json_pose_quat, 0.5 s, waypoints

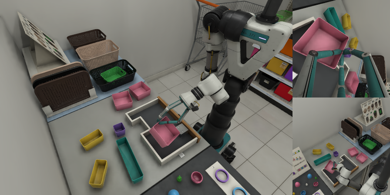R 501 -119 148, 78 -30 -55, 3 -86 51, 0, tips 0 -6 198, 2 4 199, -4 4 199. Base. Camera 901 223 829, -48 -52 -70, -73 68 0
{"arm": {"position": [0.501, -0.119, 0.148], "rotation": [0.233, 0.872, 0.125, 0.412], "gripper": 0.000, "thumb": [0.000, -0.006, 0.198], "index": [0.002, 0.004, 0.199], "middle": [-0.004, 0.004, 0.199]}, "base": [0.000, 0.000, 0.000]}

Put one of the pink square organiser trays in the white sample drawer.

{"arm": {"position": [0.503, -0.159, 0.094], "rotation": [0.039, 0.939, -0.067, 0.335], "gripper": 0.058, "thumb": [0.000, 0.025, 0.183], "index": [-0.034, -0.020, 0.174], "middle": [0.035, -0.020, 0.174]}}
